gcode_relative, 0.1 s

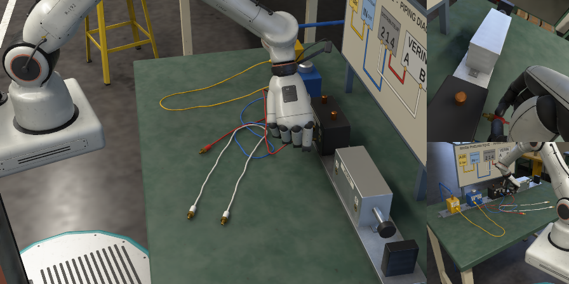R 639 -355 891, 23 11 -97, -41 -89 -19, 0, tips 24 52 154, 26 79 157, 9 64 89, -14 61 80, -31 59 72. Base. Camera -57 -1378 1778, 32 75 -58, 91 -42 -4

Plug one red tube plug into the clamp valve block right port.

G4 P0
